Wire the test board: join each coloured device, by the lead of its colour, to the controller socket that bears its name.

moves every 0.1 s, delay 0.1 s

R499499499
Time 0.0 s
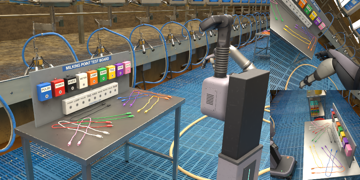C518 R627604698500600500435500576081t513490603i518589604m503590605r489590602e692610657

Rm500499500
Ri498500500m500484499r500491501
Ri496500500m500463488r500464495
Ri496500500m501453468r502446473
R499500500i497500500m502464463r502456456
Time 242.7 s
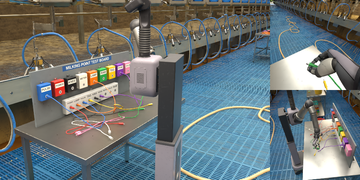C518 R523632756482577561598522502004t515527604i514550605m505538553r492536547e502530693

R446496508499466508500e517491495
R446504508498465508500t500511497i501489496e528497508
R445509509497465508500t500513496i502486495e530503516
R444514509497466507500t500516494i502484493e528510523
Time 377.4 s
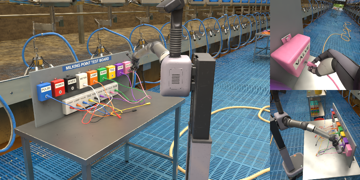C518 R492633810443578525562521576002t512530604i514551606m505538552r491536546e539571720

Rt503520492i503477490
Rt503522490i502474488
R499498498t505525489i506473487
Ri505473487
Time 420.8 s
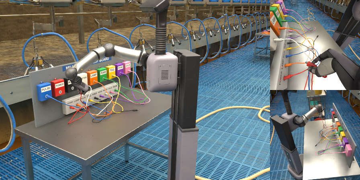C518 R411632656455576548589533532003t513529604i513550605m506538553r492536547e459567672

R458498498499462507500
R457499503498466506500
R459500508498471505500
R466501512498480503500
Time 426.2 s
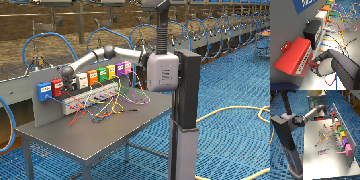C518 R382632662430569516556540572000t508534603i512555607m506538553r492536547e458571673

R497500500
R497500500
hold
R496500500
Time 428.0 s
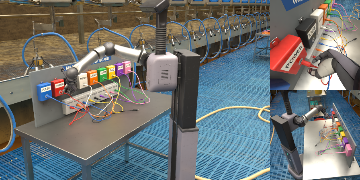C518 R388634660429569513553540574009t512524604i512556606m506536559r492534554e459566677

Rm500500502
Rt501503500i501494499m500500503
R502500499t500504500i501493499
R503500499i501494500
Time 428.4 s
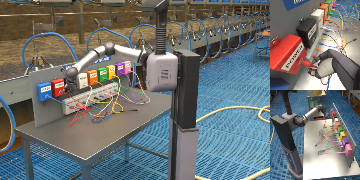C518 R388634660429569513553540574005t513526604i513551605m506536562r492534555e459566677

Rt500504500i500496500
Ri500496500
R501499500t500504500i500495500
R500499500t500504500i500497500
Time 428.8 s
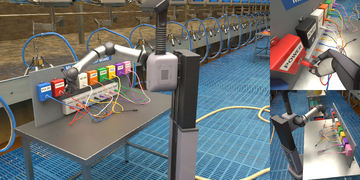C518 R389634660429570513553540574000t513529604i513548606m506536563r492534555e459566677

Rt500501500i500499499
Rt501504499i501494498m500500499
Rt501506498i501491497m500500497r500500498
hold
Rt501507498m500500497r500500497
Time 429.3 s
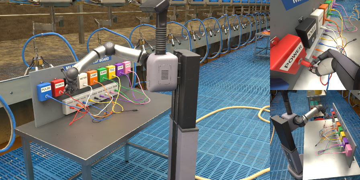C518 R389634660429570513554540574000t512530604i513546606m506536560r492534554e459566677

Rm500500497
Ri501492497r500500498
Rm500500497r500500498
hold
R500499500t501509497i502490496m500500498r500501498
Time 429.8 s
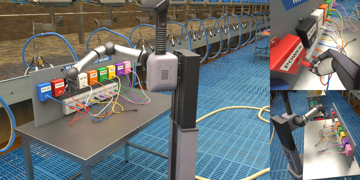C518 R389634660429570513554540574000t512531604i514546605m506536556r492534551e459566677

Rt502515494i503484493m500501498
R499498500t503519492i504480491r500501498
R498497500m500501498
R496497501r500501498
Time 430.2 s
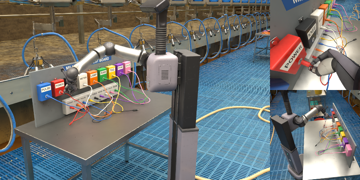C518 R389633660429570513554540574000t512532604i514546606m506537554r492535549e459566677

R495497501
R492497502m500500499
R490497503
R488498504
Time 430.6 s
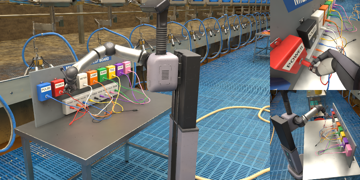C518 R388632659430570513554540574000t512532604i513546606m506538553r492536547e459566677

R488499505
R488500505
R488500506
R489501506
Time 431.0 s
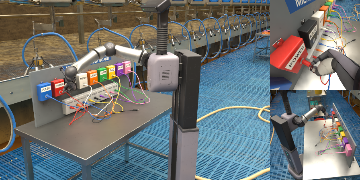C518 R387632659430570513554540574000t512532604i513547606m506538553r492536547e459567676

R494503505
R499504504
R500505503
R499503503500500501500
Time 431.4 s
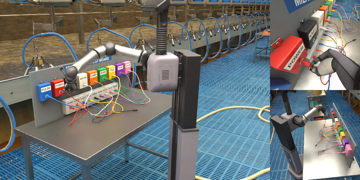C518 R388633660430570513554540574000t512532604i514546606m506538553r492536547e459566677

hold
hold
hold
R494499502
R491497503
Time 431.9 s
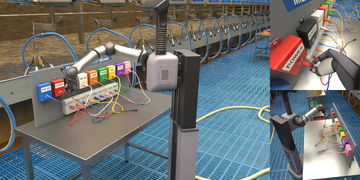C518 R388633660429570513554540574000t512532604i513546606m506538553r492536547e459566677

R489497503
R488497505
R488499504
R489499504
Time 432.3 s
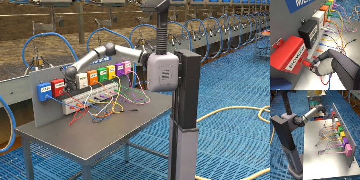C518 R387632660430570514554540574000t512532604i513547606m506538553r492536547e459567676

hold
hold
R495502503
R500503502
R501503502
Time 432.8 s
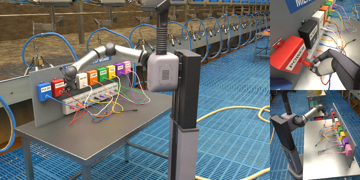C518 R387632660430570514554540574000t512532604i513547606m506538553r492536547e459566676

R500502501
hold
hold
R495499501
R492498502
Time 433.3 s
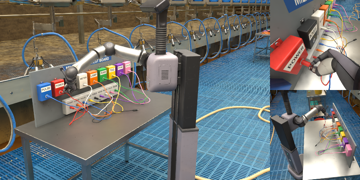C518 R387633660429570513554540574000t512532604i513546606m506538553r492536547e459566677

R489497503
R488498504
R488498504
R488498504
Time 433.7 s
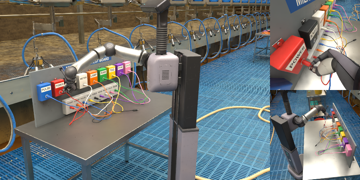C518 R387632660430570514554540574000t512533603i513548606m506538553r492536547e459567676

Rt503517493i505477490r500501499
hold
R495501503
R500503502
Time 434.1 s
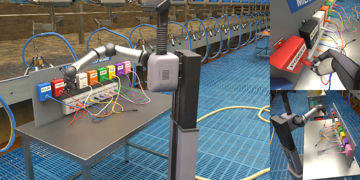C518 R387632659430570514554540574000t512536603i513549607m506538553r492537547e459567676

R501503502
hold
R499501501
hold
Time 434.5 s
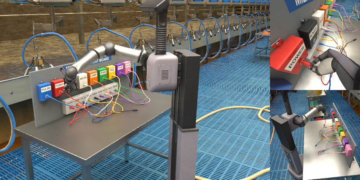C518 R387633660429570513554540574000t513534603i513547606m506538553r492537546e459566677

hold
R500500500t502513495i504481492r500499501
R502500499t500499499i501496497m500498503r500499504
R502500498t500483501i500514500m500500505r500498505
R503499497t499478501i499521500m500499506r500497506
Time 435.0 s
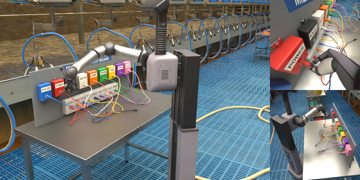C518 R387633660429569514554540574000t513531604i513547605m506536554r492535549e459566677

R509494494501503500500t499479501i499522500r500499506
R517489492501507499500t500489500i500511499m499500505
R531490494502515498500i500503499
R543495500503522497500
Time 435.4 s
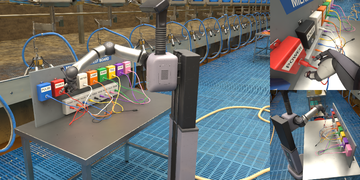C518 R391631658430570518558539572029t513511605i513568605m505536561r492534555e460564676

R551502508503529496500m500500501
R554508516503532495500
R554512521503534494500t500501500
R554515524503535494500
